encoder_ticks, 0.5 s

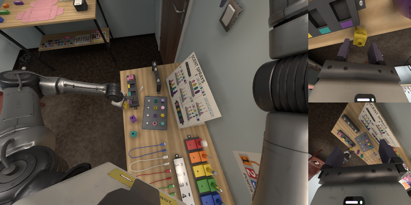R joints 107 -6 -62 41 75 -107 47, 640 44 591, 22 10 -97, 0 -100 -10, 94. L joints 63 67 -100 122 60 -68 -19, 353 321 88, 0 0 -100, -99 -16 0, 50. Torso joints 386. Base. Head 24 69. Camera 211 23 749, 33 15 -93, 40 -91 0
3260,1977,1344,2509,2899,834,2581,94,2763,2813,911,3442,2736,1279,1835,50,386,0,0,2048,2319,2831

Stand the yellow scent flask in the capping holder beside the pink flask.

3258,1979,1344,2514,2899,835,2583,94,2737,2788,886,3394,2705,1330,1844,50,388,0,0,2048,2319,2831
